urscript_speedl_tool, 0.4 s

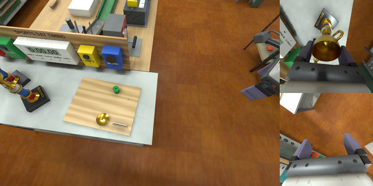R 357 331 184, -5 100 7, 74 -1 68, 94. L -675 464 308, 0 100 -1, -43 -1 -90, 74. Base. Camera 1626, 0 91 42, 100 0 0

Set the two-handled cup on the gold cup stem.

speedl(in_tool([0.000, 0.000, 0.000, 0.00, 0.00, 0.00]), a=5) # right
rq_move(0) # right
speedl(in_tool([0.001, 0.000, 0.017, 0.00, 0.00, 0.00]), a=5) # left
rq_move(82) # left
set_base([0.000, 0.000, 0.000])
